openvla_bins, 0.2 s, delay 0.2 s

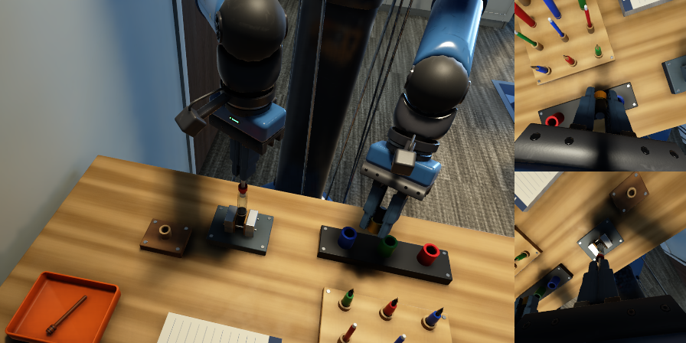R -20 -6 564, -6 69 72, -78 -49 40, 4. L 187 83 580, -23 89 39, -78 -41 48, 20. Base. Camera 580, 6 -69 -73

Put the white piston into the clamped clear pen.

127 135 135 128 128 128 0 128 128 128 128 128 128 0 128 128 128
